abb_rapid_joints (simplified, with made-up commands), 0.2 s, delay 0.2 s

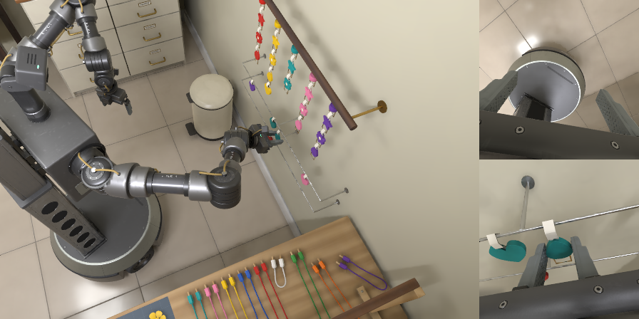R joints 102 56 -122 102 -31 -52 -42, 683 -476 795, 82 -33 -47, -37 -93 0, 33. L joints 114 10 -117 141 -57 -1 -122, 330 121 746, 0 0 -100, 39 -92 0, 110. Torso joints 529. Base. Camera -25 -883 2085, 36 30 -88, 70 -71 4
T_ROB_R: MoveAbsJ [101.9,56.3,-122.3,101.6,-30.8,-51.9,-41.9], v10, fine, tool0;
T_ROB_R: g_MoveTo 33.4;
T_ROB_L: MoveAbsJ [114.3,9.7,-117.2,140.8,-57.3,-0.9,-122.1], v10, fine, tool0;
T_ROB_L: g_MoveTo 110.0;
Set_torso [529.1];
Set_base [0.0,0.0,0.0];

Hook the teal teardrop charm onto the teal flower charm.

T_ROB_R: MoveAbsJ [106.4,57.2,-120.7,108.5,-42.7,-54.1,-33.1], v150, fine, tool0;
T_ROB_R: g_MoveTo 32.2;
T_ROB_L: MoveAbsJ [114.4,9.8,-117.2,140.8,-57.3,-0.9,-122.1], v10, fine, tool0;
